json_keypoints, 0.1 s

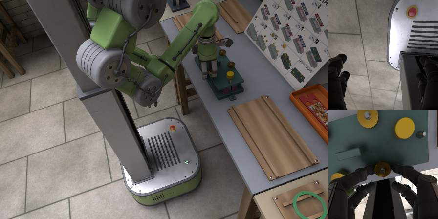R 298 -93 880, 0 0 -100, -22 -97 0, 31, tips 18 -24 147, 18 24 146, -18 23 146, -18 -23 146. L 66 215 525, -24 12 -96, -2 -99 -12, 126, tips 18 74 147, 18 -74 147, -18 -74 147, -18 74 147. Base. Camera 21 -769 1601, 7 62 -78, 94 -30 -15
{"right": {"points": [297.9, -92.2, 999.9, 303.4, -67.6, 879.8, 292.0, -117.5, 879.9], "thumb": [17.9, -23.7, 146.6], "index": [18.4, 23.5, 146.3], "middle": [-18.4, 23.1, 146.1], "ring": [-18.4, -22.9, 146.0]}, "left": {"points": [95.3, 199.8, 640.8, 64.9, 142.2, 516.3, 67.2, 287.2, 534.5], "thumb": [18.4, 74.0, 146.6], "index": [18.4, -74.1, 146.5], "middle": [-18.4, -74.0, 146.5], "ring": [-18.4, 74.1, 146.5]}, "base": [0.0, 0.0, 0.000]}

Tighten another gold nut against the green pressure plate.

{"right": {"points": [297.3, -99.7, 999.8, 292.6, -74.8, 879.7, 302.1, -125.3, 879.8], "thumb": [17.9, -24.0, 146.6], "index": [18.4, 23.4, 146.2], "middle": [-18.4, 23.9, 146.2], "ring": [-18.4, -23.7, 146.1]}, "left": {"points": [95.5, 199.8, 640.8, 65.0, 142.3, 516.3, 67.2, 287.2, 534.6]}, "base": [-0.1, 0.1, 0.000]}
